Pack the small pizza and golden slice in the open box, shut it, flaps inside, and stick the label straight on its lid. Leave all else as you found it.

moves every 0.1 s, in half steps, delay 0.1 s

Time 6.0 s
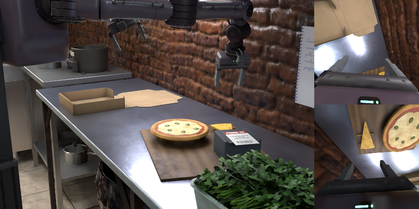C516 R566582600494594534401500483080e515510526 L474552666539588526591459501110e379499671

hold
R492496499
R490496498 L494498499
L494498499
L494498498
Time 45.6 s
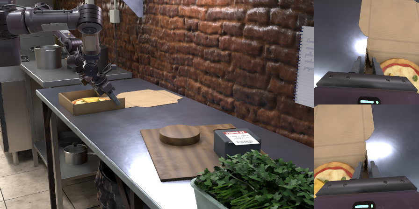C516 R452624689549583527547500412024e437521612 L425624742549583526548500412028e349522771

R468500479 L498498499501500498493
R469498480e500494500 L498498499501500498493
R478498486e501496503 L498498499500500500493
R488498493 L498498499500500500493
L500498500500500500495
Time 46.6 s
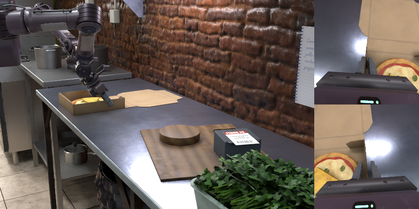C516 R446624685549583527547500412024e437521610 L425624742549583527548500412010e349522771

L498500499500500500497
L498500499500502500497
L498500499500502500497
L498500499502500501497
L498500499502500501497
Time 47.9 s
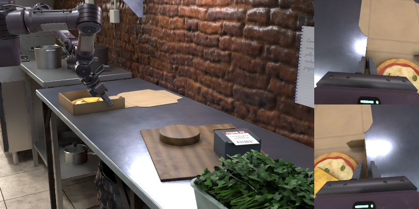C516 R445624685549583527547500412024e437521610 L425624742550583526548500412010e349522771

R498500499500500500493 L498500499500500500540
R498500499500500500493 L498500499500502500540
R498498499500500500495 L498498499500502500531e503494497
R498498499500500500497 L498496499500500500500
R499498497500500500497 L499496497
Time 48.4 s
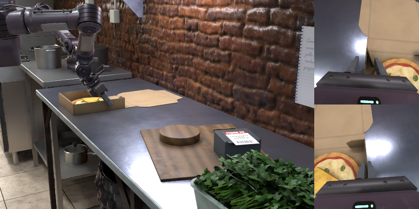C516 R445624685549583527547500412006e437521610 L425624742549583526547500412054e349522771

hold
hold
R497496497502500496500 L500486500
R497490497502500494500 L499466502
R496484498504500491500 L502446510499500497500
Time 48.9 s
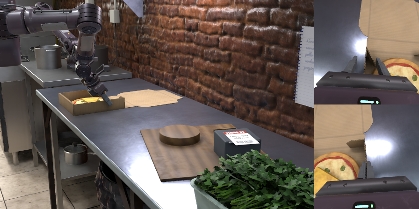C516 R445624685549583527548501412002e437521610 L425623742549583526547500412056e349521771

R496482498505500489500 L507432518493500495500
R496486498504500491500 L522442534481500489500
R496486498503500493500 L544468554466500483500
R496486500503500493500 L559488569458500477500
R497488501504500491500 L564498574455500474500e457534518
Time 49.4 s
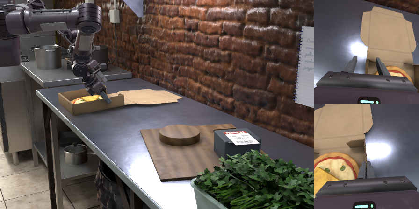C516 R445621684554579529547500412002e437520609 L431609750556582515547484413056e336517777

R496488498504500491500 L565504567455500474500e479534508
R495488496504500491500 L565508557455500474500
R495488496504500491500 L567516547457500475500
R495488496503500493500 L567524536460500476500
R496488498503500493500 L561526526465500480500
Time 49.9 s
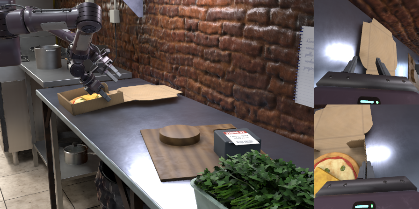C516 R444618684558575531547500412002e437520609 L449611768573566483538440430056e331528779

R496490498505500493500 L548524519470498483500
R497492497 L531516509481498488500
R497494497502500496500 L511506500
L501498498
L497498497500500500500
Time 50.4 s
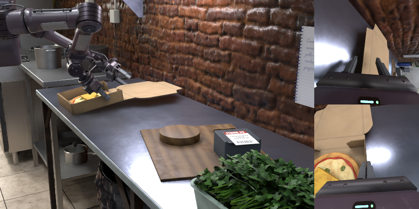C516 R444617684560573533547500412002e437520608 L461616773581551471529421446056e339541774

hold
L499500497
hold
hold
hold
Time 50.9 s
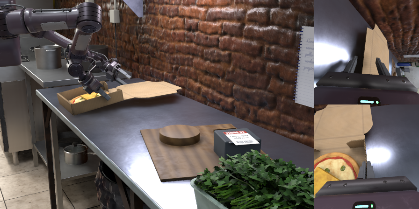C516 R444617684560573533548500412002e437520608 L461617773581551471529421446056e339541774

hold
L498496495
hold
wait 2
L499506497
L501516494
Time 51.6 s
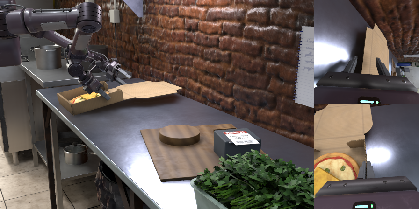C516 R444617684560573533548500412002e437520609 L461616773581551471529421446056e339541774

L503522488
L504522486
L507514479
L510502472
L511498470
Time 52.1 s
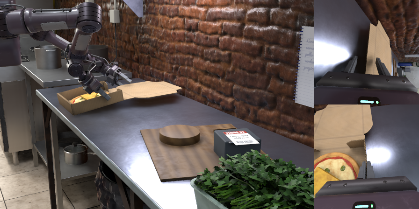C516 R444617684560573533548500412002e437520608 L462622770581551471529421446056e342545771

L513498471
L511498474
L507498479
L501498487
hold
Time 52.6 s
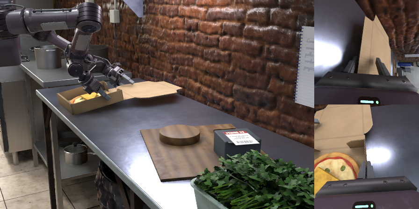C516 R444617684560573533548500412002e437520609 L466622763581551471529421446056e344545770

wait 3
L498498499
hold
L498498499
hold
hold
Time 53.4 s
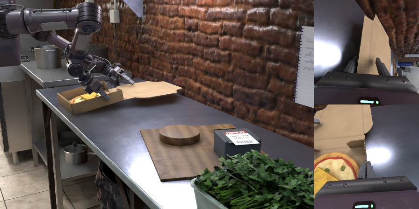C516 R443617684560573533548500412002e437520609 L466622763581551471529421446056e345545770

hold
R498500499500500500500 L495492502507508490493
R500504500499500502500 L492484508513518480500
R502508501498500504500 L484468511522526475500
R502510501498500506500 L478452506528532471500
R500512500495500507500 L474436495529534473500
